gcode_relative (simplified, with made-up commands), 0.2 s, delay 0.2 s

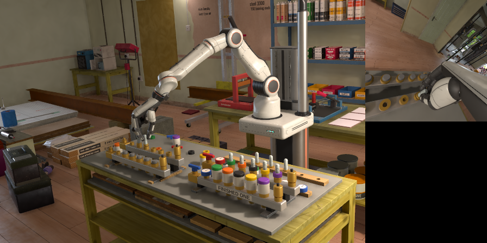R 752 -235 159, 0 0 -100, 77 -64 0, 3, tips 21 55 176, 35 81 179, 9 77 177, -15 61 80, -31 59 72. Base. Camera 1916 1269 742, -66 -70 -27, -71 70 -8

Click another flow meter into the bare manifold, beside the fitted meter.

G91 G1 X-0.9 Y1.1 Z-6.4 A0.0 B0.0 C0.0 S0.0
M100 (index) -0.6 -2.0 -1.0
M100 (ring) 0.1 0.8 -1.1
